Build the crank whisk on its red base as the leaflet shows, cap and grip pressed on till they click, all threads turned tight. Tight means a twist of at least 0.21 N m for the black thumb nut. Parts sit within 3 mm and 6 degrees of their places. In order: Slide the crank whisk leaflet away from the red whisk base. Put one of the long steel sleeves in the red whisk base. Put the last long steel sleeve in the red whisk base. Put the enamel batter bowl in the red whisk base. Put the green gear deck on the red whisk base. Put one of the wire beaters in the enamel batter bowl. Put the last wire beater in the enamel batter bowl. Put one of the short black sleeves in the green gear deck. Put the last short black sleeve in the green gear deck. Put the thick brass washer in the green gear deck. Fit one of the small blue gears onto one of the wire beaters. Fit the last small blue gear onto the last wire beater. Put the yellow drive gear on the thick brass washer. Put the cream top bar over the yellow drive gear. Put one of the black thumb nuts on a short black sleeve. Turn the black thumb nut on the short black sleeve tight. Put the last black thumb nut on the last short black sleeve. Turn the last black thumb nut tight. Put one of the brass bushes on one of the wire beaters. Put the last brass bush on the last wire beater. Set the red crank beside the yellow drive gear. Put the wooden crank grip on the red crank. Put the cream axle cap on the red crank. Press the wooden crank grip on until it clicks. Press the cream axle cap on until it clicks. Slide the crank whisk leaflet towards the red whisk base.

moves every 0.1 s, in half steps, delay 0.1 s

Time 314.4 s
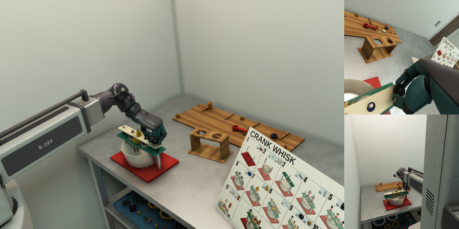C528 R463672529500600500596500471021t516528621i524563623m506566623r492530573l484531564e420622510

R503498497500606500500r500499496l500499496
R503498497499606502500
R503498497499598502500r500499496
R503498497499562502500r500499496l500501499
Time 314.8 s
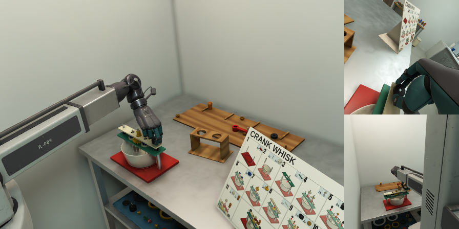C528 R463672528500600500548500412021t515528622i524563623m506566623r492529569l483530559e430622528

R500498497499524502500
R500498497t501512496i498495499m501494498r500500496l501501499
Rt501511497i498496499m501495498l501501499
Rt500509497i499496499r500500498l500500499
